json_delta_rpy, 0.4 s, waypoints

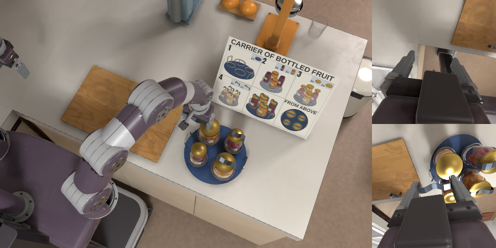R 461 -343 1074, 0 1 -100, -1 -100 -1, 81. L 333 304 1183, 0 0 -100, 0 -100 0, 94. Base. Camera -11 -515 2330, 33 15 -93, 41 -91 0

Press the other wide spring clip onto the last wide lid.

{"right": {"position": {"x": 16.2, "y": -48.0, "z": 2.8}, "rotation": {"roll": -0.6, "pitch": -0.1, "yaw": 0.0}, "grip": 0.75}, "left": {"position": {"x": 0.1, "y": -0.5, "z": 0.1}, "rotation": {"roll": 0.1, "pitch": 0.0, "yaw": 0.0}}, "base": {"forward": 0.0, "left": -0.1, "turn_left": 0.0}}
